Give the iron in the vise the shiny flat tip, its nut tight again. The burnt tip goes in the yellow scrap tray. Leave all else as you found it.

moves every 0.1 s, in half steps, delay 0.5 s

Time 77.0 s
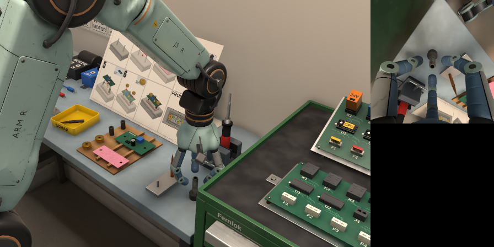C533 R506646418500600500412500547040t500472647i524514646m476514647e457528369

hold
hold
Rt500506500i496498500m504497500
R500500500500498500500
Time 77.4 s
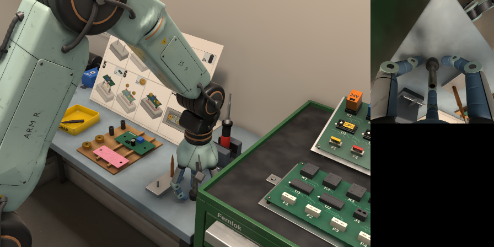C533 R506657418500600500412500547040t500472647i524514646m476514647e462532374

Rt500506500i496498500m504497500
R500502500t500506500i496498500m504498500
R500502500500498500500t500506500i496498500m504498500
Rt500506500i496498500m504498500
Rt500506500i496497500m504498500
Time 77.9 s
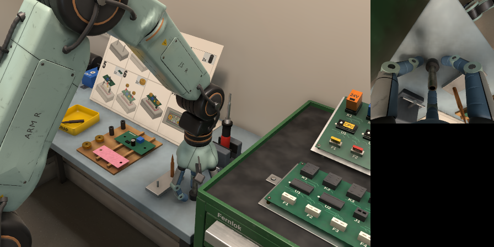C533 R506657418500600500412500547036t500475647i523513646m478513647e462533374

R500500500500498500500t500501500i500499500m502499500
Rt500506496i493495496m507496496
R500496500t500512494i485491492m514492492
R500478500t500516491i480489488m519489488
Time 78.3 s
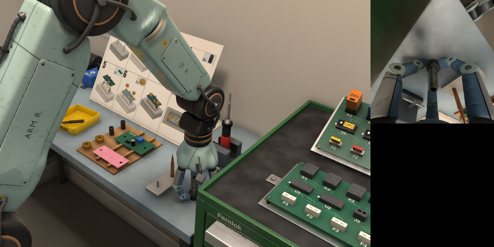C533 R506657418500600500411500546024t500482647i518511647m482510647e462533374

R500456500t500515492m518490490
R501428504500496500500m517490490
R504406511500492500500i481488489
R511398520500482500500
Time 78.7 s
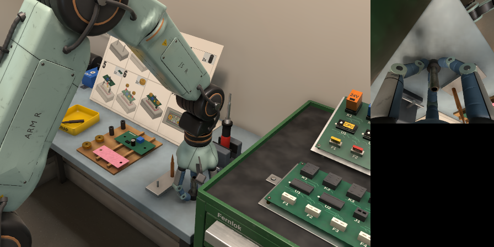C533 R506657418500600500411500545020t500484647i517510647m484509646e462533374

R519396533500470500500
R528402547500460502500
R534408558500452502500
R539414566500446500500
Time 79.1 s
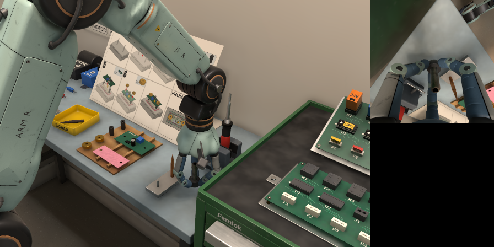C533 R507645418501600500410500543018t500486646i517511646m485508646e458529370

R540420571500440500500
R542428571500438502500
R542438573500438500500t500513493m518491490
R537456566502444500500
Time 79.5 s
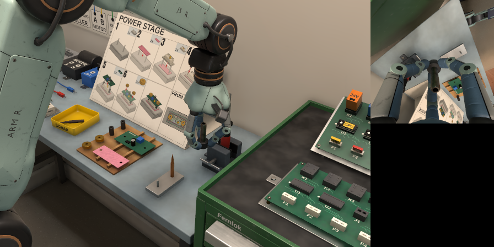C533 R511622426500600501402500520018t500486646i517511646m485508646e454527367

R532476555502452500500
R521502535500468500500
R511520520500484500500
R503518507
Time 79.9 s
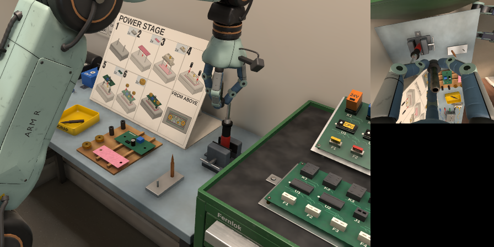C533 R520605441500600500403500475018t500486646i517511646m485508646e461532376

hold
R500500500
hold
hold
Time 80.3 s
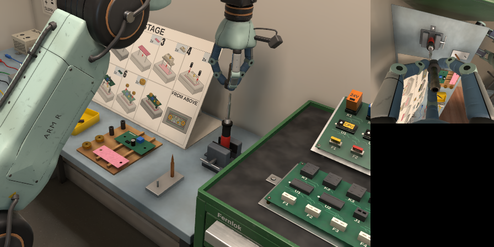C533 R525602452499600500415499447019t500486646i517510646m485509646e468541386

R504502503
R505506507
R503508507m518492490
R502510502
R500512500
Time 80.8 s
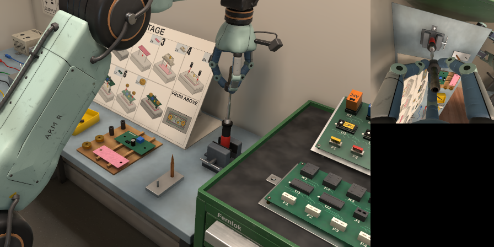C533 R526603452499600500416500446019t500486646i517510646m485509646e468542386

R500512500
R500510500
R500510498
R500512498
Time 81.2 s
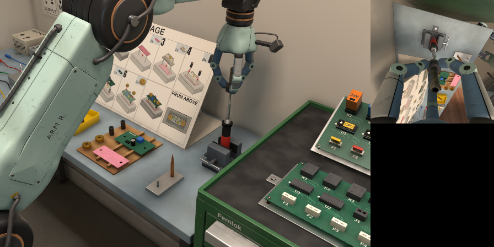C533 R526604453499600500416500446019t500486646i517510646m485509646e469543387

R500512500
R500510502
R500510500
hold
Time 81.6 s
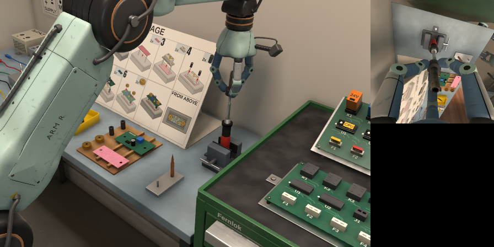C533 R526607453499600500416500446019t500486646i517510646m485509646e469543387

hold
R500514500
R500530500
R500538500
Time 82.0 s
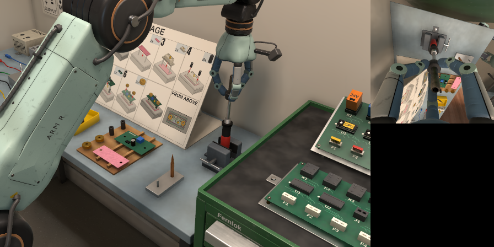C533 R526609453499600500416500446019t500486646i517510646m485509646e469543387

R500538500
R500534500
R500530500
R500524500
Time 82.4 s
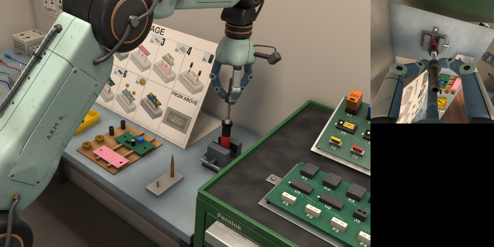C533 R526612453499600500416500446019t500486646i517510646m485509646e469543387

R500520500
R500528500
R502532500t500514494i481489490m517489491
R502524500
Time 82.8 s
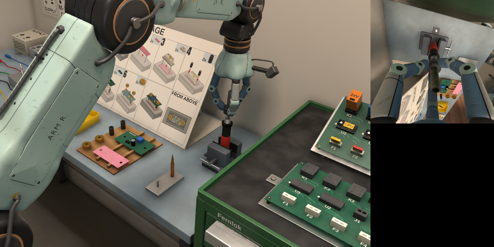C533 R526620453499600500416500446019t500486646i517510646m485509646e470544388

hold
hold
hold
Rt500506497i489493494m509496496
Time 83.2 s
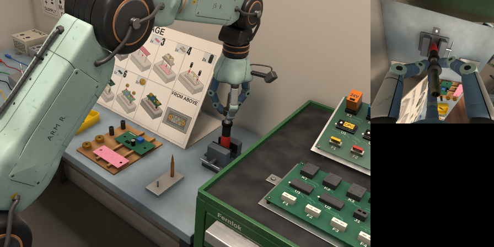C533 R526623453500600501416500446018t500487645i518511646m486508645e470544388

Rt500506496i486491492m510496495
hold
Rm510497495
hold
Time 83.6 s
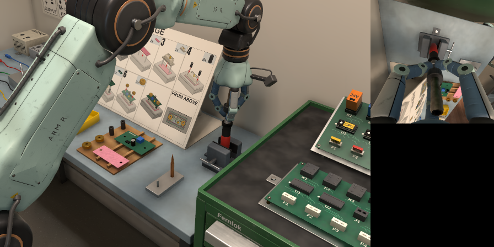C533 R526625453499600500416500446003t500494643i511507644m492503642e470545388

R500502502
hold
hold
R502500500
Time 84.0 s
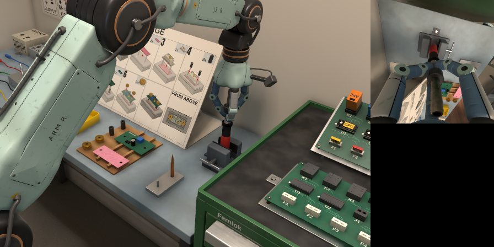C533 R526625453499600500416500446003t500494643i511507644m492502642e470545388

R502498502
R499498504m511498495
R502496502t500506497
R502496498
R502498498i485491491m511497494
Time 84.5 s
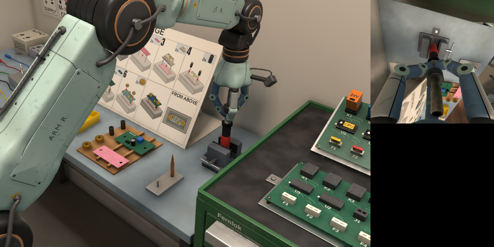C533 R526625453499600500416500446003t500494643i511507644m492502642e470545388

R500500498i486491491
R500502500m512497493
R502504500
hold
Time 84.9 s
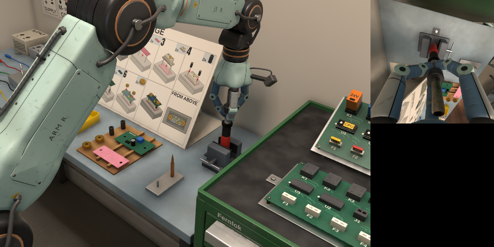C533 R526624453499600500416500446003t500494643i512507644m492503642e470545388

hold
R500504500
hold
hold
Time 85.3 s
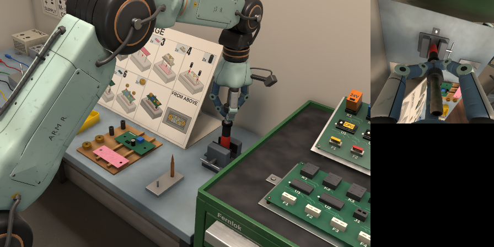C533 R526624453499600500416500446003t500493643i511507644m492503643e470545388

Rm512498494
hold
R502502500
R500500498
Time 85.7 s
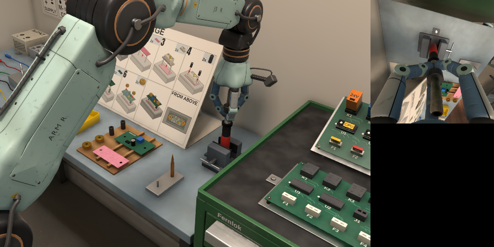C533 R526624453499600500416500446003t500493643i511507644m492502642e470545388

hold
R500498500
R500496500
R500498500
R500502500
R500504498
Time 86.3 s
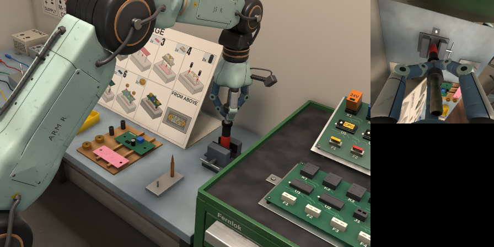C533 R526624453499600500416500446003t500493643i511507644m492502642e470545388

R500504500
R500504500
R498504500
R497500504
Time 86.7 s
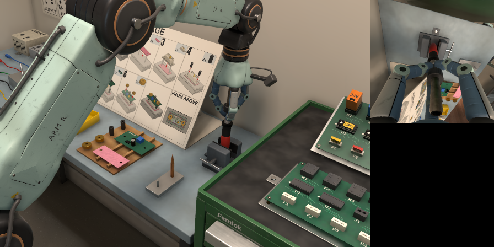C533 R526624453499600500416500446003t500493643i511506644m492503643e470544388

R499500504
R501500504
R501498504i485493491
R500500502
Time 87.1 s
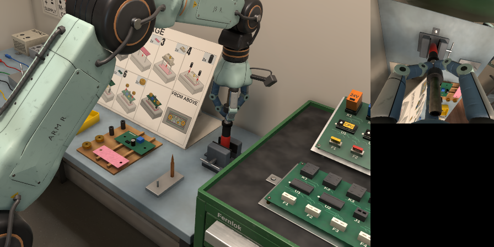C533 R526624453500600500416500446003t500493643i511506644m492503643e470544388

R498502500
R500504500
R500504500
R500506500
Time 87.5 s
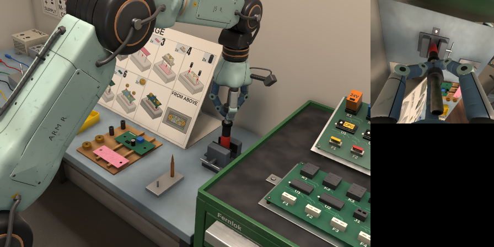C533 R526624453499600500416500446003t500493643i512506644m492503642e470545388

R502504502
R504502503
R504500503
R504498501m512498493
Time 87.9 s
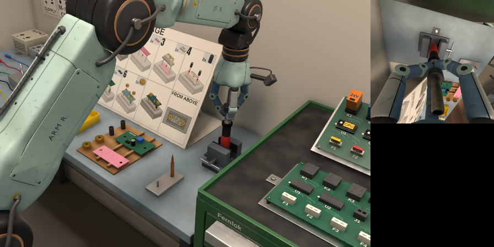C533 R526624453500600500416500446003t500494643i511506644m492503642e470545388

R502498498t500505497
R500500498
R500502498i486491491
R500504500m513499493
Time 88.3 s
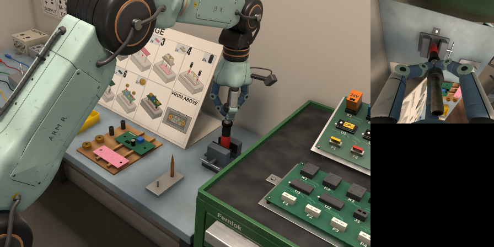C533 R526624453499600500416500446003t500494643i511507644m492503642e470545388

hold
R502504500
R502504498
R503502496
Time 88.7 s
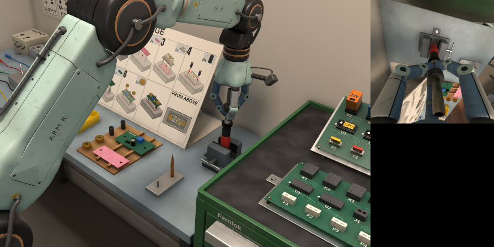C533 R527624453499600500416500446002t500494643i511508644m492502642e470545388

R502500498m513500493
R500502500
hold
R500504500
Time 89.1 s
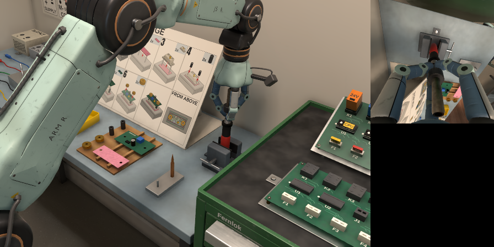C533 R526624453499600500416500446002t500494643i511507644m492502642e470545388

hold
R502504498
R501502496
Rm514500493
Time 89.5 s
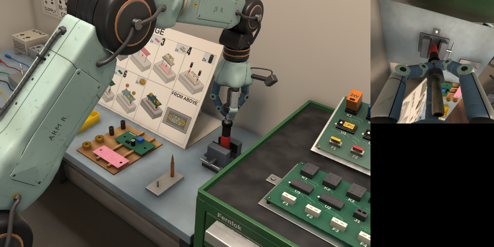C533 R526624453499600500416500446002t500494643i511507644m492502642e470545388

R500502500
hold
R500504500
hold
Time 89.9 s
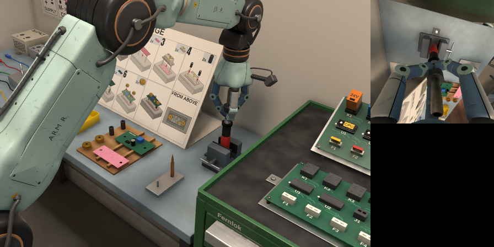C533 R526624453499600500416500446002t500494643i511507644m492502642e470545388

hold
R500504498
R498502498m514501493
hold
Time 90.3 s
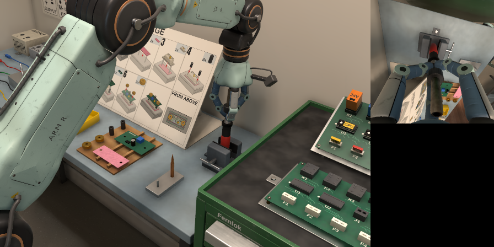C533 R526624453499600500416500446003t500494643i511507644m492502642e470545388

R500502500t500505497
Rm514500493
hold
hold
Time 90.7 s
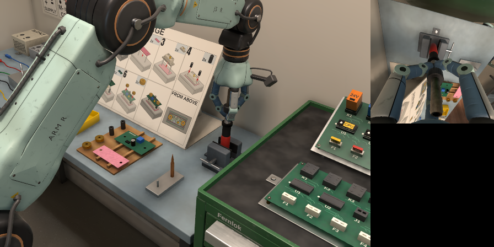C533 R526624453500600500416500446003t500494643i511507643m492502642e470545388

R496500499
R496498497
hold
R496496499i485494492
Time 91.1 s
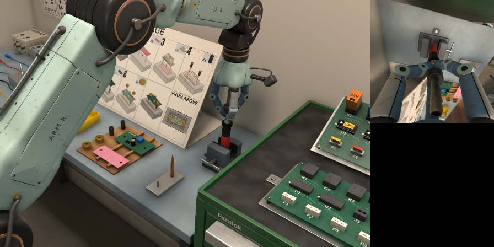C533 R526624453499600500416500446003t500493643i511506643m492503642e470545388

R498496500
R500498500
R500502500
hold
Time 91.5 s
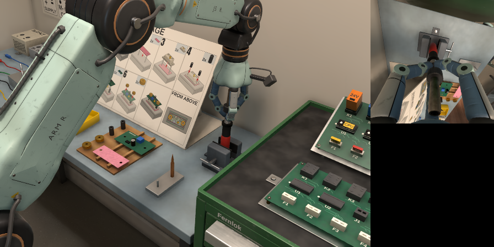C533 R526624453499600500416500446003t500493643i511506643m492503642e470544388

R500504500
R498504500
hold
R498502502m513500493
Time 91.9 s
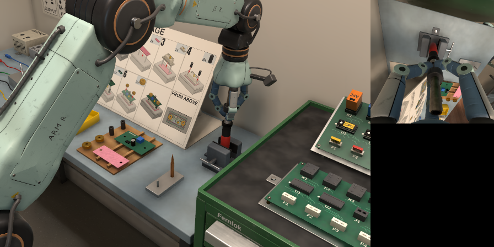C533 R526624453499600500416500446003t500493643i511506644m493503642e470544388

R498500502
Ri484494491
R500502502m512500494
hold
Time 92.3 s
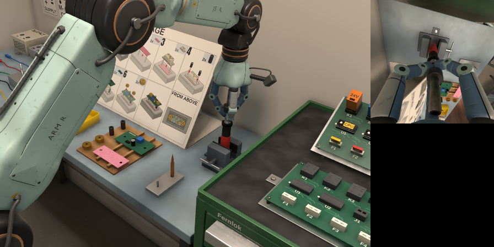C533 R526624453500600500416500446003t500493643i511506644m493503642e470544388

R500504502
hold
R499502504
R499500504
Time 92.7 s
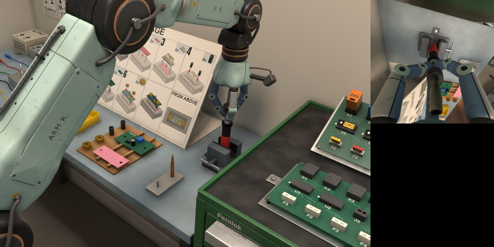C533 R526624453500600500416500446003t500493643i512506644m493503642e470544388

hold
R500502502
R500504500
hold
R500506502t501505498
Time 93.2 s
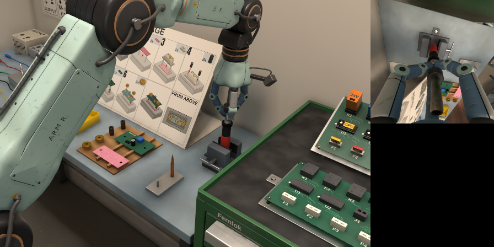C533 R526624453500600500416500446003t500493643i512507644m493503642e470545388

R499504504t501505498
R501502504
R502502502t501505497
hold
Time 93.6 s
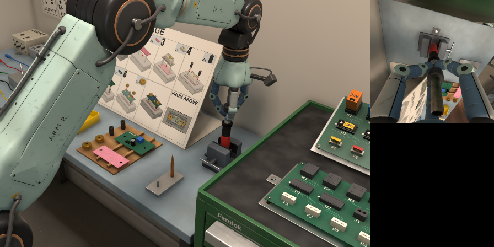C533 R526624453500600500416500446003t500494643i511507644m493503642e470545388

R500504500
Rt501504498
Rt501504498
R502502502t501504498
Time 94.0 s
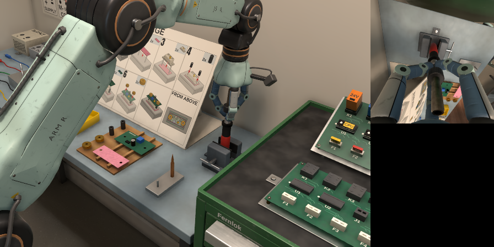C533 R526624453499600500416500446003t500494643i511508644m493503642e470545388

R503500505t501504498
Rt501504498m513499494
R502500502t501504498i484491490
R502498500t501503498i484490490
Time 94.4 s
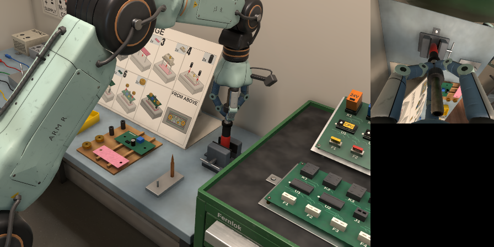C533 R526624453500600500416500446003t500494643i511508644m492503642e470545388

R502500500t501503498i484490489m513499493
R502502500t501503498
R502504500t501503498
R500506500t501503498i484492490
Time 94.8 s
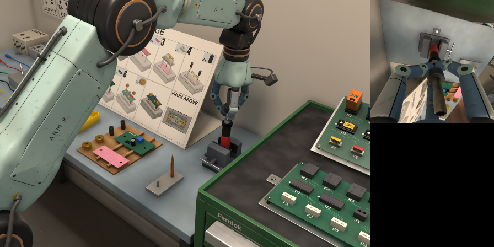C533 R527624453499600500416500446003t500495643i511509644m492503642e471545389

Rt501503498i485492491
R504504501t501503498
R504500499t501503498
R500500498t501503499m514500493
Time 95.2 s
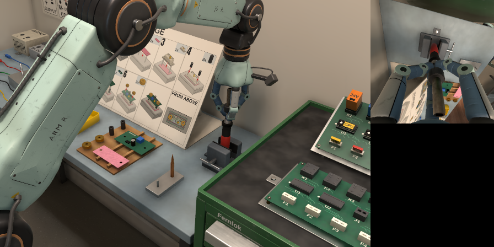C533 R527624453499600500416500446002t500495643i511507644m492503643e471545389

R498502500t501503499i484491491
R500504500i484492490
Rt501503498i485493491
R500506500t501503498
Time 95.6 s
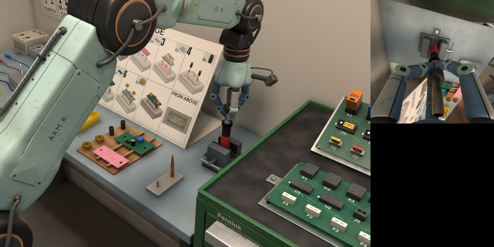C533 R527624453499600500416500446002t500494643i511507643m492503643e471545388

R500504500t501503498m514499492
R502502498t501503498
R503500496t501503498
R501500496t501503498
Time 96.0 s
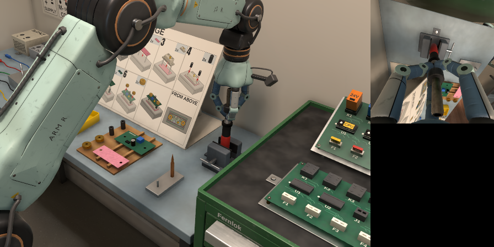C533 R527624453500600500416500446002t500494643i511507643m492503643e471545388

R499498494t501503498i485493491
R500498498t501503498
R500500500t501504498
R500502500t501504498m515500492
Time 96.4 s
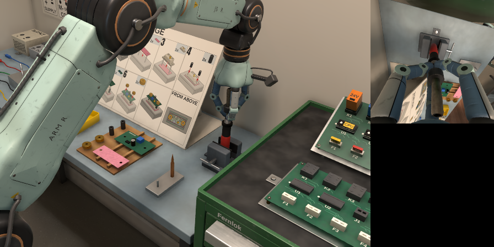C533 R527624453499600500416500446002t500494643i511506643m492503642e471545388

hold
R500504498i486494492
hold
hold
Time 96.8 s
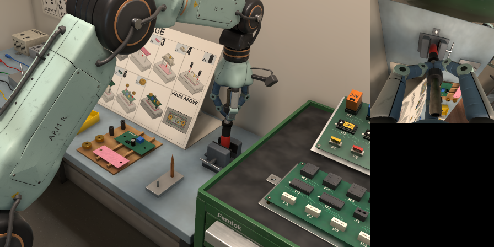C533 R527624453499600500416500446002t500493643i510506643m491502642e470545388

hold
hold
R502504500i486495493
Rm516500492
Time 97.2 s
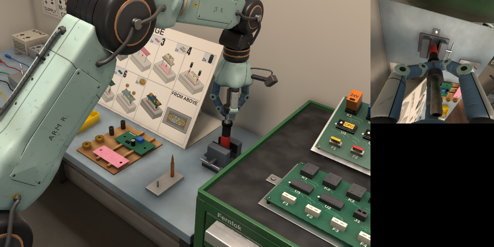C533 R527624453500600500416500446002t500493643i510506643m492502642e470545388

R500502500
R498500498
R497500495
R497500495i485494492
R494498497i485494491
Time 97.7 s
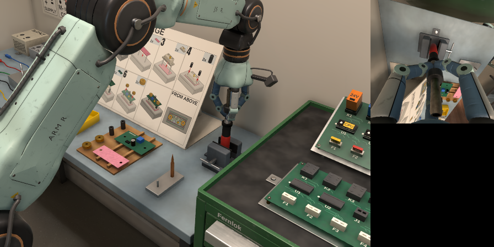C533 R527624453499600500416500446002t500494643i510506643m492502642e470545388

R498498500
R500500500
R500502500
hold
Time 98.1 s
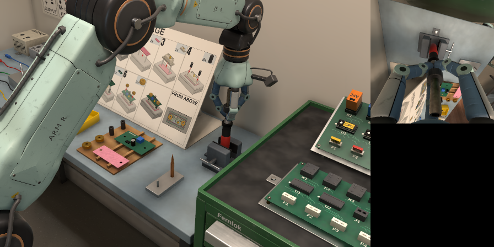C533 R526624453500600500416500446002t500493643i510506643m492502642e470544388

R500504500i486496492
R498504500
R496502499
R498500502
